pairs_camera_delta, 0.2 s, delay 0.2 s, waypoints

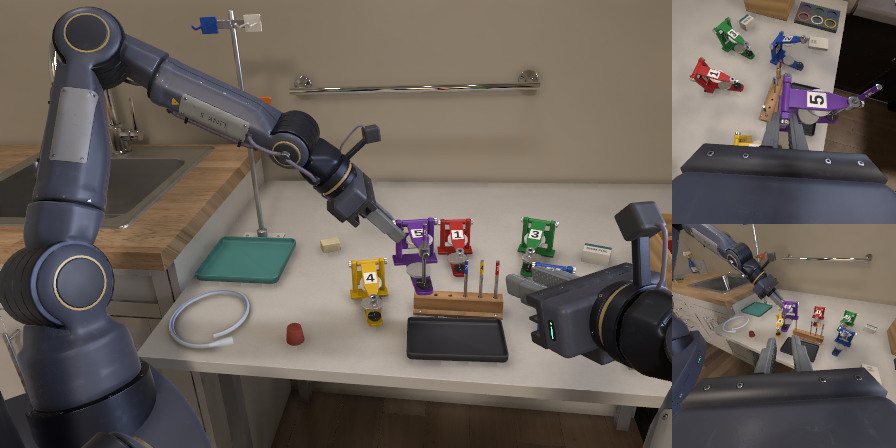R 203 61 588, -30 -14 94, 94 -24 26, 22. L 96 11 913, 72 61 34, 3 46 -89, 11. Camera 615, -7 -89 -45

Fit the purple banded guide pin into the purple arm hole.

R: position x=+5 y=+3 z=-7 rotation rx=-0.1 ry=+0.1 rz=+0.0 | L: position x=+21 y=+28 z=-28 rotation rx=-2.3 ry=-22.3 rz=-11.8 grip=-11
